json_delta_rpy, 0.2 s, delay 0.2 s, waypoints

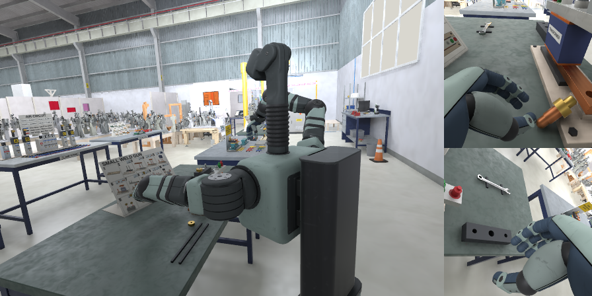R 508 -409 314, 1 -1 -100, 98 -20 1, 40, tips 12 13 104, 18 66 105, 4 66 105, -10 67 102. L 608 21 58, -51 -59 -62, -75 66 -1, 16, tips 13 -27 103, 19 -55 105, 5 -56 104, -8 -34 55. Base. Camera -340 565 518, 74 -65 -19, -67 -74 -6

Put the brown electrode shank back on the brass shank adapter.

{"right": {"position": {"x": -0.5, "y": -0.2, "z": 0.1}, "rotation": {"roll": 0.3, "pitch": -0.3, "yaw": -0.2}, "grip": 0.52, "thumb": {"thumb_x": 0.0, "thumb_y": 0.7, "thumb_z": -0.2}, "index": {"index_x": -0.4, "index_y": 0.3, "index_z": 0.2}, "middle": {"middle_x": 0.0, "middle_y": -0.2, "middle_z": 0.0}, "ring": {"ring_x": 0.0, "ring_y": -0.2, "ring_z": 0.0}}, "left": {"position": {"x": 2.1, "y": -7.3, "z": -6.9}, "rotation": {"roll": 0.0, "pitch": -0.2, "yaw": 0.3}, "grip": 0.37, "thumb": {"thumb_x": -0.6, "thumb_y": 9.4, "thumb_z": 2.1}, "index": {"index_x": 0.5, "index_y": -4.9, "index_z": 1.0}, "middle": {"middle_x": 0.3, "middle_y": -4.6, "middle_z": 1.3}, "ring": {"ring_x": -0.1, "ring_y": -0.2, "ring_z": 1.4}}, "base": {"forward": 0.1, "left": 0.8, "turn_left": 0.0}}
